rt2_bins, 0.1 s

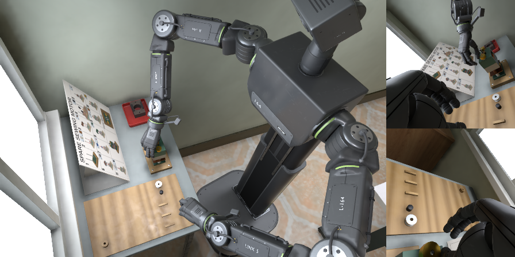R 420 -244 155, 1 0 -100, 79 61 0, 19, tips 10 30 102, 20 62 106, 6 62 105, -8 34 55, -18 33 50. L 445 64 256, 7 -28 -96, -24 92 -29, 19, tips 13 -23 105, 20 -55 106, 6 -55 105, -8 -34 55, -18 -33 50. Base. Camera 661 302 1220, -34 -44 -83, -85 52 8

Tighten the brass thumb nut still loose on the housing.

0 126 129 128 128 128 128 144 129 125 128 128 128 128 128 128 128 128 128 128 128 128 128 128 128 128 128 128 128 192 128 128 128 128 128 128 128 128 128 128 128 128 128 128 128 128 128 128
